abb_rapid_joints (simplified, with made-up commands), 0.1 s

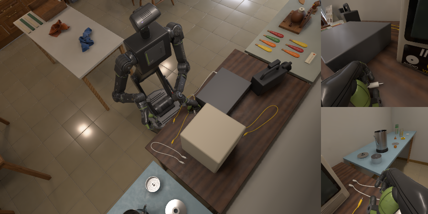R joints -6 27 2 137 2 -79 90, 444 -299 190, 61 35 -71, 50 -86 1, 12, tips 17 28 106, 18 66 108, 6 44 74, -10 41 66, -21 39 60. L joints 20 -2 -50 84 -30 -96 124, 474 32 -3, 39 -15 -91, -35 -94 1, 12, tips 17 -28 107, 18 -66 108, 6 -44 74, -10 -40 66, -22 -39 60. Torso joints 465. Base. Camera 1033 -484 1501, -45 20 -87, 60 78 -14
T_ROB_R: MoveAbsJ [-6.3,27.3,2.2,136.9,2.0,-78.8,90.0], v10, fine, tool0;
T_ROB_R: g_MoveTo 12.0;
T_ROB_R: Set_thumb [17.4,28.0,106.1];
T_ROB_R: Set_index [17.6,66.4,107.7];
T_ROB_R: Set_middle [6.3,43.5,74.2];
T_ROB_R: Set_ring [-9.6,40.5,65.7];
T_ROB_R: Set_little [-21.1,38.9,59.7];
T_ROB_L: MoveAbsJ [19.6,-1.7,-50.3,83.7,-29.6,-95.9,123.5], v10, fine, tool0;
T_ROB_L: g_MoveTo 12.2;
T_ROB_L: Set_thumb [17.1,-27.7,106.6];
T_ROB_L: Set_index [17.6,-66.0,107.8];
T_ROB_L: Set_middle [6.3,-43.7,74.5];
T_ROB_L: Set_ring [-9.9,-40.1,66.1];
T_ROB_L: Set_little [-21.7,-39.0,60.0];
Set_torso [465.2];
Set_base [0.0,0.0,0.0];

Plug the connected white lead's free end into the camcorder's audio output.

T_ROB_R: Set_thumb [17.4,27.8,106.1];
T_ROB_R: Set_middle [6.3,43.5,73.7];
T_ROB_R: Set_ring [-9.7,40.4,65.7];
T_ROB_R: Set_little [-20.8,38.8,59.7];
T_ROB_L: MoveAbsJ [19.6,-1.7,-50.3,83.8,-29.5,-95.8,123.6], v10, fine, tool0;
T_ROB_L: g_MoveTo 4.9;
T_ROB_L: Set_thumb [17.2,-32.7,106.6];
T_ROB_L: Set_index [17.6,-61.1,107.8];
T_ROB_L: Set_middle [6.2,-44.1,74.2];
T_ROB_L: Set_ring [-10.0,-40.2,67.0];
T_ROB_L: Set_little [-21.5,-39.0,60.1];
